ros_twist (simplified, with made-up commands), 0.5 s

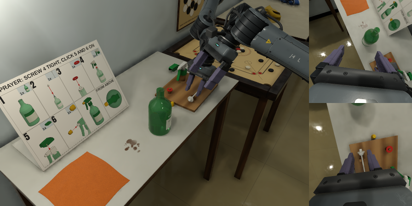R 312 -62 81, 26 7 -96, 69 -71 14, 40. L 354 96 253, 55 7 -83, 14 -99 0, 94. Base. Camera 643 749 705, -16 -76 -63, -98 20 0

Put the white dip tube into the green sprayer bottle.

right_twist: {linear: {x: 0.013, y: 0.004, z: -0.050}, angular: {x: 0.01, y: 0.00, z: 0.00}}
right_gripper: {position: 0.040}
left_twist: {linear: {x: 0.000, y: 0.000, z: 0.000}, angular: {x: 0.00, y: 0.00, z: 0.00}}
left_gripper: {position: 0.094}
cmd_vel: {linear: {x: 0.000, y: 0.000}, angular: {z: 0.000}}
